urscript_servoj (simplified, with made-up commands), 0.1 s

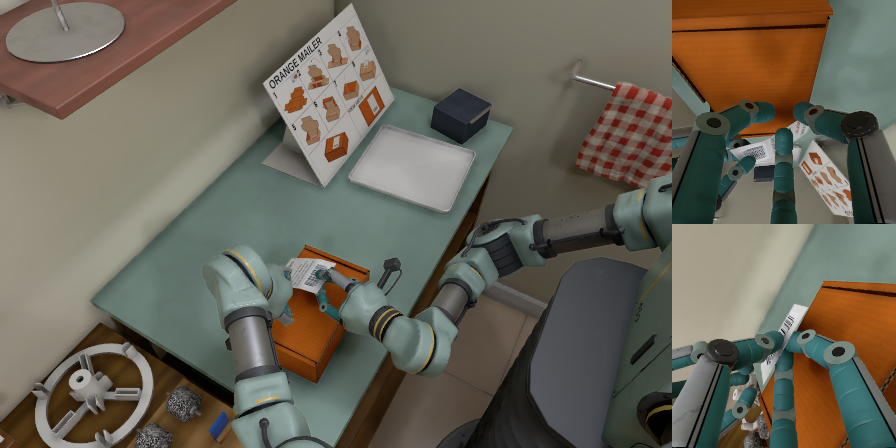R joints 47 0 -80 95 19 -135 -53, 571 24 143, 93 -28 -24, -26 -2 -97, 0, tips 0 -9 146, 6 3 146, -6 3 146. L joints 76 29 -75 74 -115 87 49, 619 101 142, 10 -42 -90, 85 51 -14, 20, tips 0 18 147, 15 -9 147, -16 -9 147. Torso joints 409. Base. Camera 277 467 933, 33 -55 -76, -86 -51 -1
right: servoj([0.8262, -0.0037, -1.3965, 1.6640, 0.3372, -2.3559, -0.9170])
right: rq_move(255)
right: set_thumb([0.000, -0.009, 0.146])
right: set_index([0.006, 0.003, 0.146])
right: set_middle([-0.006, 0.003, 0.146])
left: servoj([1.3324, 0.5023, -1.3050, 1.2903, -2.0105, 1.5199, 0.8469])
left: rq_move(219)
left: set_thumb([0.000, 0.018, 0.147])
left: set_index([0.015, -0.009, 0.147])
left: set_middle([-0.016, -0.009, 0.147])
set_torso([0.409])
set_base([0.000, 0.000, 0.0000])

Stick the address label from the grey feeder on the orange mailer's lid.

right: servoj([0.7994, -0.0015, -1.3693, 1.6801, 0.3786, -2.3702, -0.9428])
right: set_thumb([0.000, 0.001, 0.141])
right: set_index([-0.007, -0.004, 0.137])
right: set_middle([0.006, -0.004, 0.138])
left: servoj([1.3275, 0.4712, -1.3083, 1.2882, -2.0247, 1.5091, 0.8790])
left: set_index([0.016, -0.009, 0.147])
